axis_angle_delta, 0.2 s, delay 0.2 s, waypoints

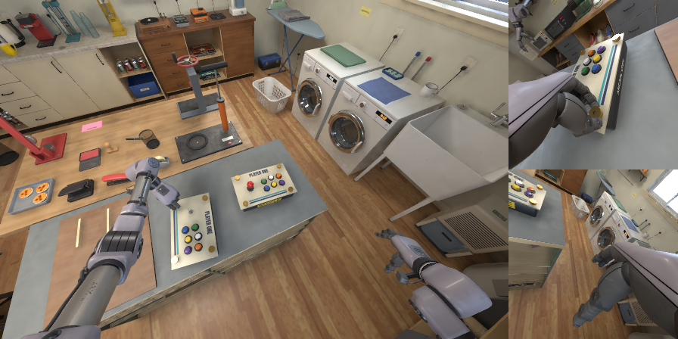R 399 -420 194, 0 0 -100, 100 0 0, 96, tips 15 -12 123, 26 105 124, 5 106 125, -16 106 122, -40 102 103. L 442 457 74, 1 0 -100, 40 92 0, 17, tips 14 -30 124, 22 -63 126, 5 -62 125, -12 -43 55, -28 -41 51. Base. Head 11 57. Camera 228 14 855, 53 11 -84, 20 -98 0

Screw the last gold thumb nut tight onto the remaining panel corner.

right position: -0.1 -0.1 0.0
left position: -0.1 0.0 0.0; rotation: 0.00 0.01 1.00 18.2; gripper: 2.0; thumb: 0.1 0.1 0.0; index: 0.0 -0.2 0.0; middle: 0.0 -0.2 0.0; ring: 0.0 0.1 0.1; little: 0.0 0.0 0.0
base: 0.0 0.0 0.0
head: -0.1 0.0
